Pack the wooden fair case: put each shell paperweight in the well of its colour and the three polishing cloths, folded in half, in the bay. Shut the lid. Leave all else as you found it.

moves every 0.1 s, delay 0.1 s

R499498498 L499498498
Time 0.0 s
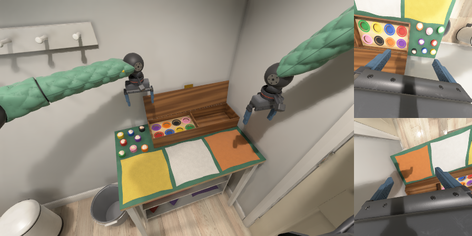C543 R589623378500600500402500478110e629463316 L454630419500600500402500478110e364571329 E487542

hold
L499499498 B500501499
L498499497 B501502497
L496499496500499500500 B501503496
L495499496 B502504495
L495499496500498500500 B502506493
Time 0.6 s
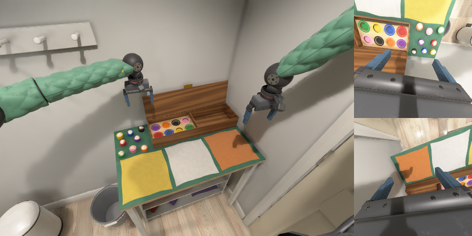C543 R589623378500600500402500478110e629463316 L453630418500600500403500477110e363571328 E487542

L494498495 B502507492
L493498494500498500500 B503507491
L493498494500498500500 B503508490
R500499499 L494499493500498500500 B503509489
L493499492500497500500 B504510488
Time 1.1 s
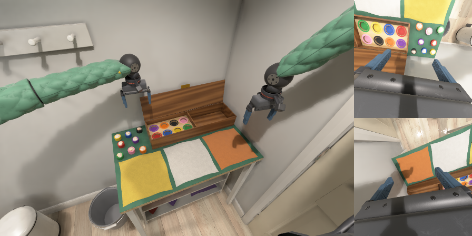C543 R589623378500600500402500478110e629463316 L450630416500600500404500474110e360571326 E487542

L492498492500497500500 B504511486
L490499492500497500500 B504511485
L490499491500497500500 B505512485
L491498490500497500500 B505513484
L490498490500497499500 B505513483
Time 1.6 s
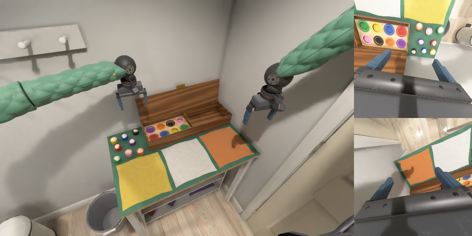C543 R589623378500600500402500478110e629463316 L445630412500600500405499468110e355572323 E487542

L490498489500497499500 B505514483
L490499489500496500500 B505515482
L489499489500496500500 B506515481
L490498489500496500500 B506515481
L490498489500496500500 B506516481
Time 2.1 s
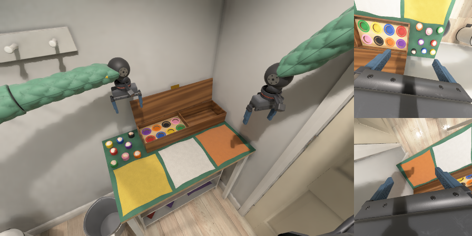C543 R589623378500600500402500478110e629463317 L440630407500600500408500461110e350572318 E487542

L490498488500496500500 B506516480
L489498487500496500500 B506516480
L490499487500496500500 B506516480
L490499487500496500500 B506516480
L491499487500496500500 B506516480
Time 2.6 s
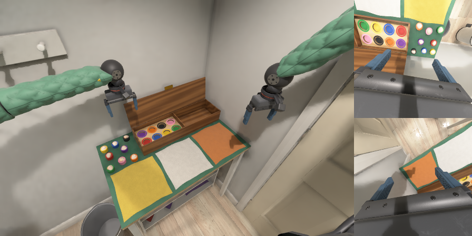C543 R589623378500600500402500478110e630463317 L435630401500600500411500454110e344572312 E487542

L490498487500496500500 B506516480
L490498487500496500500 B506516480
L491499487500497500500 B506515481
L492499487500497500500 B506515481
L492499487500496500500 B506514482
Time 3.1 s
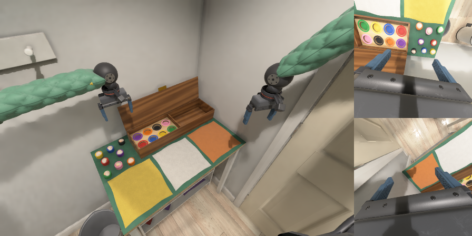C543 R589623378500600500402500478110e630463317 L431630395500600500414500449110e339572307 E487542

L492499488500496500500 B505514483
L493499488500497500500 B505514483
L493499488500497500500 B505513484
L494499489500497500500 B505512485
L494499490500497500500 B504511486
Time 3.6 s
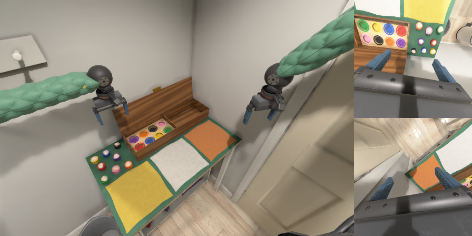C543 R590623378500600500402500478110e630463317 L427630389500600500418500443110e335572302 E487542

L494498491500498500500 B504510487
L495498490500498500500 B504510488
L496499491500498499500 B503509489
L496499492500498499500 B503508490
L496498493500498500500 B503507491
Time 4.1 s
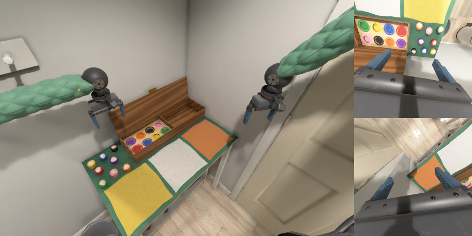C543 R590623378500600500402500478110e630463317 L425630385500600500420500440110e332573298 E487542

L497498494 B502506492
L498499495500499500500 B501505494
L499499495500499500500 B501504495
L499499496500499500500 B501503496
B501502497
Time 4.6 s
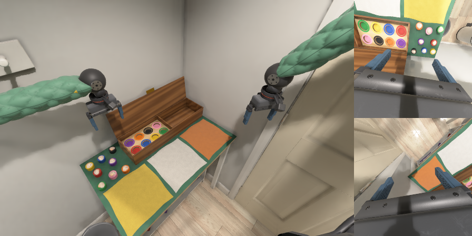C543 R590623378500600500402500478110e630463317 L424630383500600500422500438110e331573296 E487542

L499499498
hold
hold
hold
E513507
E536518
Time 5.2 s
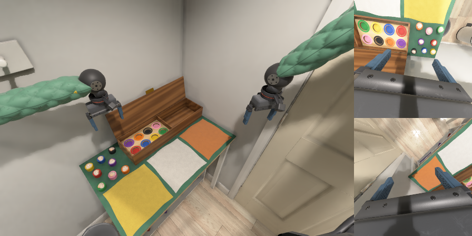C543 R590623378500600500402500478110e630463317 L424630383500600500422500438110e331573296 E487542

E556529
E558530
E541521
hold
hold
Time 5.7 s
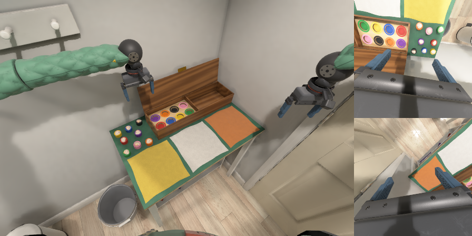C550 R623621354500600500400500502110e647461285 L463628398500600500409500458110e352570337 E501550

hold
hold
hold
hold
L499506496500499500460
L500514492500499500460
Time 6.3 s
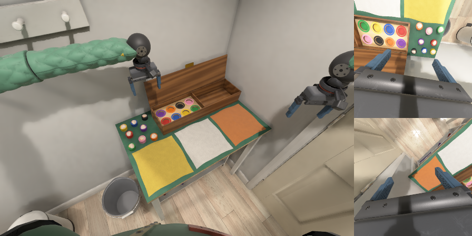C550 R624621352500600500400500504110e648461282 L465629398500600500409500459110e353571339 E502550

L500525487500498500460
L500534483500497500500
L501543480500497500463
L501546478500497500500
L501548478500497499500
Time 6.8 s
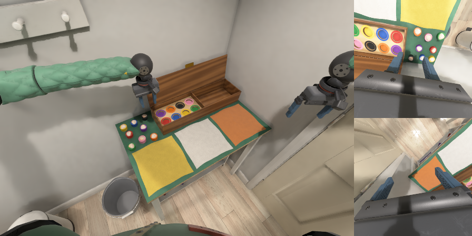C550 R624621352500600500400500504110e648461283 L466649389500600500411499455052e352580336 E502550

L501548479501497499500
L501549481501497500500
L501548485500497500500e507522498
L500547490
L500542494
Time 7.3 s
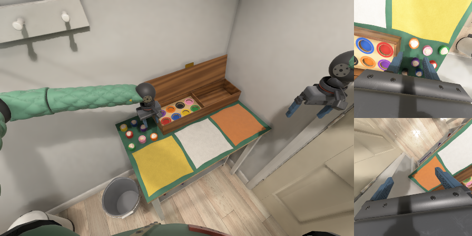C550 R624620352500600500400500504110e648461283 L467676381500600500413500451052e353592333 E502550

L500531496
L500520498
L499508499
hold
L499499499
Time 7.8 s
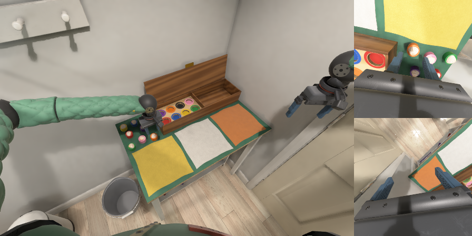C550 R624620352500600500400500504110e648461283 L467686380500600500413500451052e355597332 E502550

L499499499
hold
hold
L499498499
L498497498
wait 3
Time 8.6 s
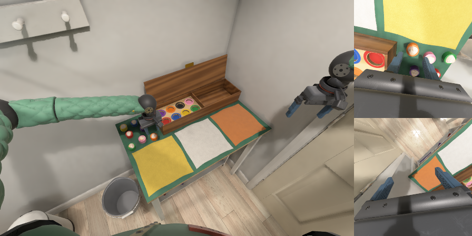C550 R624620352500600500400500504110e648461283 L467686380500600500413500451052e355597332 E502550

L499506500
L499514500
L499522499
L499526499
L499523499
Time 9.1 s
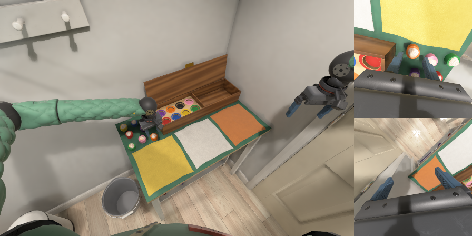C550 R624620352500600500400500504110e648461283 L466693380500600500413500451052e356601331 E502550

L499517499
L499508499
hold
hold
L499499499501500500483
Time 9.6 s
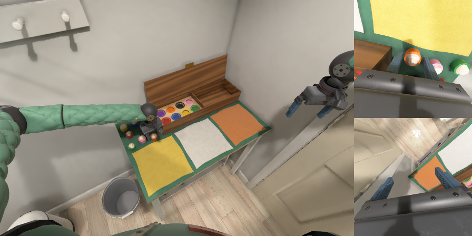C550 R624620352500600500400500504110e648461283 L466700380500600500413500451052e357603331 E502550

hold
hold
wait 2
L500498500500500500494
hold
hold
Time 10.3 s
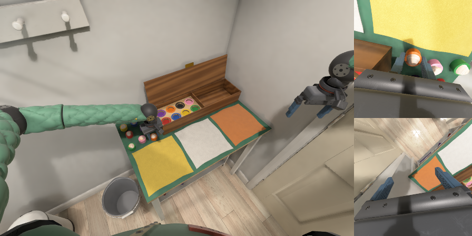C550 R624620352500600500400500504110e648461283 L467700381500600500413500451041e358603331 E502550

hold
L499492499
L499483499
L499472499
L499463499
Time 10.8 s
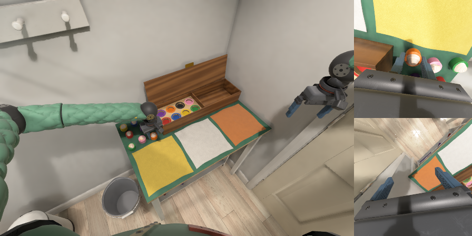C550 R624620352500600500400500504110e648461282 L467695380500600501413500451041e356601331 E502550

L499456500
L501452504e499479509
L509462516
L516473531
L520487539
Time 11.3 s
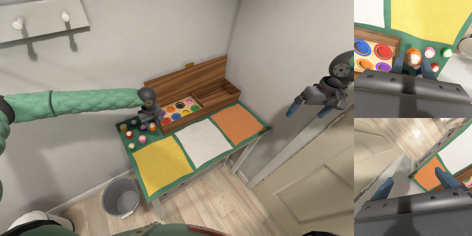C550 R625620352500600500400500504110e648461283 L470674386500600500413500451041e358592337 E502550

L523495543
L523498544
L522498543
L522498542
L521499542
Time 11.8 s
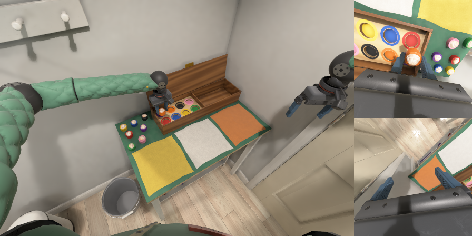C550 R624620352500600500400500504110e647461282 L482672409500600500413500451041e376592348 E502550

L518503536
L515509529
L509517518
L503522508
L500521502500499499500
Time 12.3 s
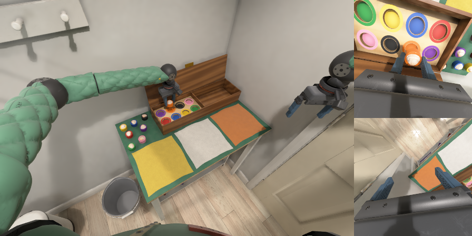C550 R624620352500600500400500504110e647460282 L490678425500600500413500451041e389595354 E502550

L498516499
L499509498
hold
hold
hold
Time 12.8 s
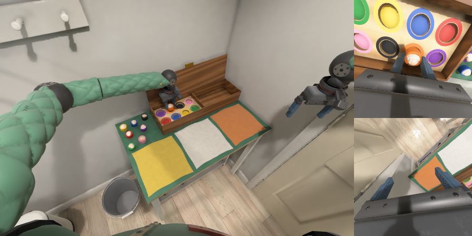C550 R624620352500600500400500504110e647460282 L490684426500600500413500450041e390598353 E502550

hold
hold
L499499499501501500500
L499501498
L499504498
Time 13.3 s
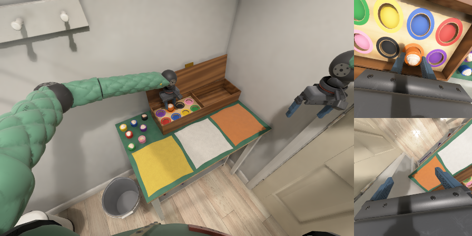C550 R624620352500600500400500504110e647460282 L490685425500600500413500451041e390598353 E502550

L500506499
L500505499
L499504499
hold
hold
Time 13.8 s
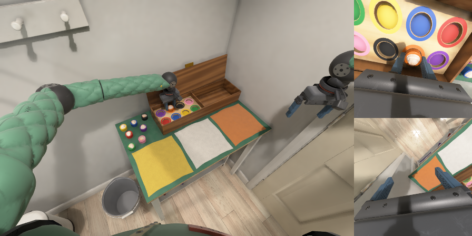C550 R624620352500600500400500504110e647460282 L490688425500600500413500451041e390599353 E502550

hold
L499498499500500501510
hold
L500499499500500500500
hold
hold
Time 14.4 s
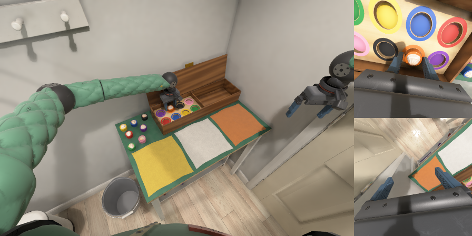C550 R624620352500600500400500504110e647460282 L490688426500600500413500451051e391599353 E502550

hold
L499494499
L499488499
L497479496
L494471492
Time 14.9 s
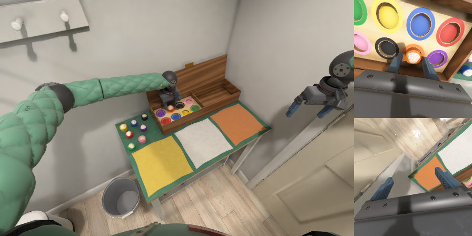C550 R624620352500600500400500504110e647460282 L490683425500600500413500451051e389597353 E502550

L486473484
L476484471
L469494462
L467498460
L466499459
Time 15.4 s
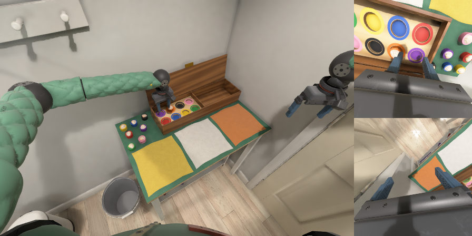C550 R624620352500600500400500504110e647460282 L478676410500600501413500451051e371593346 E502550

L467500459
L468499460
L468499460
L468500460
L468502461499500500500
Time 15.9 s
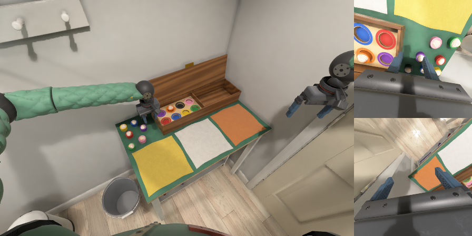C550 R624620352500600500400500504110e648461282 L461676389500600501413500451051e351591331 E502550

L471507465
L478515473e485500484
L485523482
L493528491
L497531496
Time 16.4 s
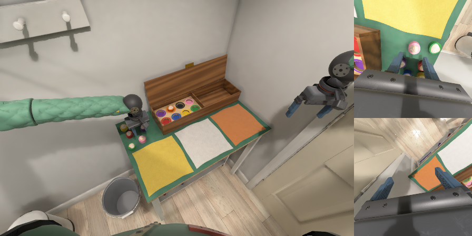C550 R625620353500600500400500504110e648461283 L451686377500600500413500451051e343593322 E502550

L499530498
L499526498
L500520499
L500512499
L499504499
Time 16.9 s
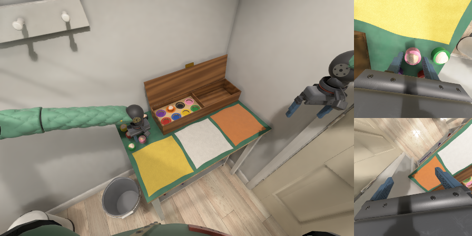C550 R625620352500600500400500504110e648461283 L450699376500600500413499451051e346599322 E502550

hold
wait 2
L500499499500500500484
hold
hold
L499498499
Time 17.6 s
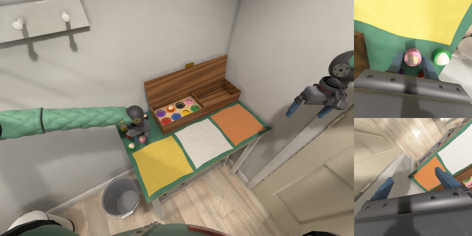C550 R625620352500600500400500504110e648461283 L450700376499600500413499451041e346599322 E502550

hold
hold
L500495499
L500488499
L499477500
L499467499
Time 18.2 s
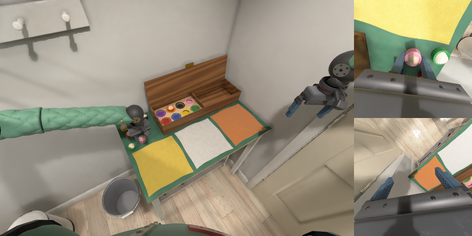C550 R625620352500600500400500504110e648461283 L450696376499600500413499451041e344597321 E502550

L501458500
L502452501
L510456509
L522467519e519491525
L531482529
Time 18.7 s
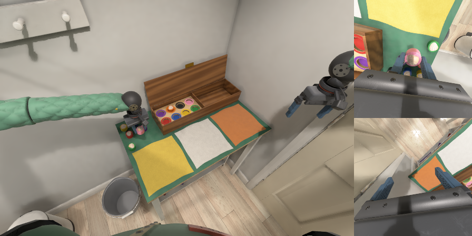C550 R625620352500600500400500504110e648461283 L453675379500600500413500451041e345589326 E502550

L536492534
L537497534
L536498533
L537498533
L537498533
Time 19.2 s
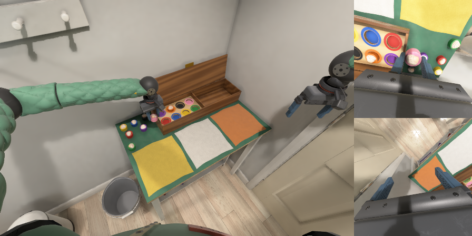C550 R624620352500600500400500504110e647461282 L473672397499600499413499451041e365591342 E502550

L536498534
L536498534
L537498535
L536498534
L536498534
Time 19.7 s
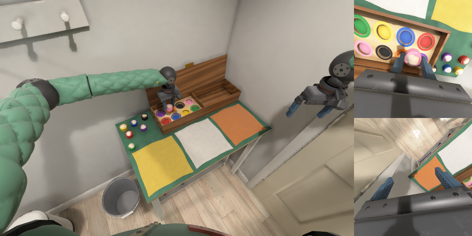C550 R624620352500600500400500504110e647461282 L493671416499600499413499451041e388593354 E502550

L537498535
L536498534
L536498534
L532501530
L527506525
